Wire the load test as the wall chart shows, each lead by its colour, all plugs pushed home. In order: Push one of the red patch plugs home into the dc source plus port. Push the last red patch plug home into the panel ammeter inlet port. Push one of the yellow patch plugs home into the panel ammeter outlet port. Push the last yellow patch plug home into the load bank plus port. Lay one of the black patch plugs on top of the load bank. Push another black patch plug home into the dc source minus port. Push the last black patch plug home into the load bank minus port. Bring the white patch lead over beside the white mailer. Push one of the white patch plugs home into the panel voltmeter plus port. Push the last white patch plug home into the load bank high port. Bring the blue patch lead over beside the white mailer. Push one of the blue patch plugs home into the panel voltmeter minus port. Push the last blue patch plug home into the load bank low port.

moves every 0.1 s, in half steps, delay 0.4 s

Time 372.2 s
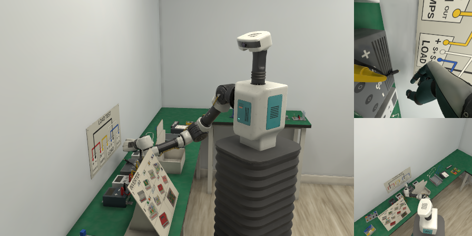C517 R429696713500557582400495503009t515530624i515563625m506544575r490540566l479539560e530660691

hold
hold
hold
R500496497
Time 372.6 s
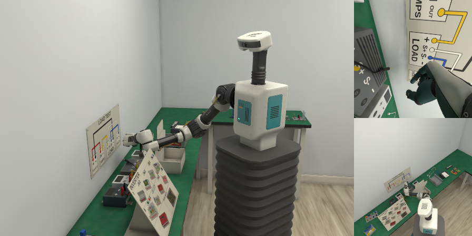C517 R429689713500557582400495503009t515530624i515563625m506544575r490540566l479539560e529656696

hold
hold
R501498498
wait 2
R503508490489496501500
R504522478474492500500
R508528466464490500500
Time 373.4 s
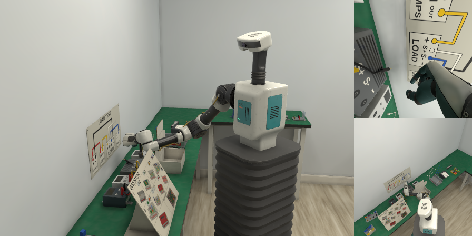C517 R429690713500557582400495504009t515530624i515563625m506544575r490540566l479539560e529657696

R512528459460488499500
R514528455458488498500
R515524454457488497500
R514520455461490498500
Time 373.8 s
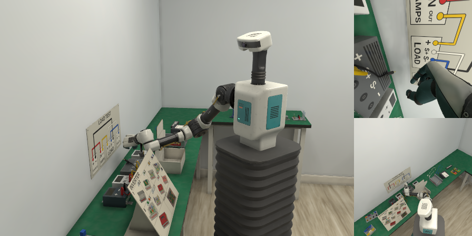C517 R429693710497566575400495501009t515530624i515563625m506544575r490540566l479539560e530656698

R511514463470492497500
R507508478481496498500
hold
hold
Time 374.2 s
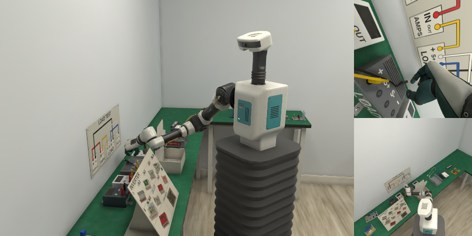C517 R431700701493584553400495494009t515530624i515563625m506544575r490540566l479539560e533651705

hold
R499508504503504500500
R496518512506510499500
R495520514507512500500
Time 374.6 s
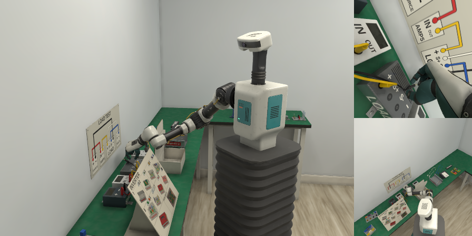C517 R433702697492590543400495492009t515530624i515563625m506544575r490540566l479539560e534647709

R493516512507512500500
R496518512504510501500
R497520510504510501500
R498522506
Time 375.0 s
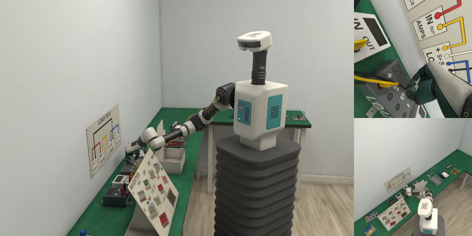C517 R432705698495589545400496496009t515530624i515563625m506544575r490540566l479539560e534650706

R500522500
R501518498
R502512497
R501506498
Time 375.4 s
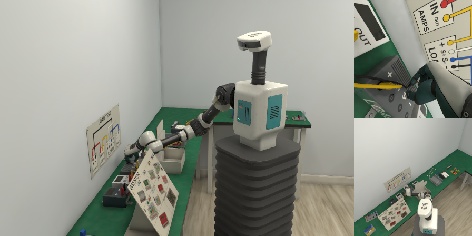C517 R431709701498587548400496503009t515530624i515563625m506544575r490540566l479539560e533655700

hold
hold
hold
Rt501505500i501496500
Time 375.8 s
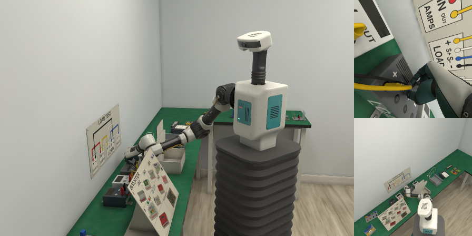C517 R431713701498587549400495503009t515530624i515563625m506544575r490540566l479539560e534658697

hold
Rt501505500
Rt501505500i500496501
Rt501505500
Rt501506500i500495500
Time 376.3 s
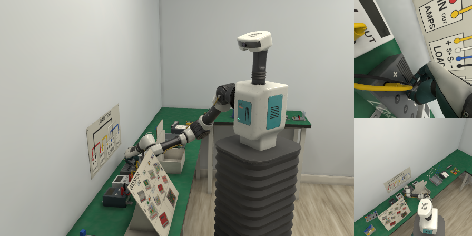C517 R431713701498587549400495503006t514532625i516562625m506544575r490540566l479539560e533658697

Rt501506499i501493499
Rt501506499i501493499
Rt501507500i501494499
Ri501493499
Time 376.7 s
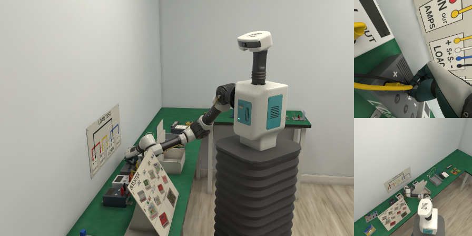C517 R431713701498587549400496503000t514536625i516557626m506544575r490540566l479539560e533658697

Rt501508499i501493498
Rt501506498i501493498
Rt502510496i502489496m500500498r500501498l500501498
Rt502514496i502485495m500500497r500500497l501500497
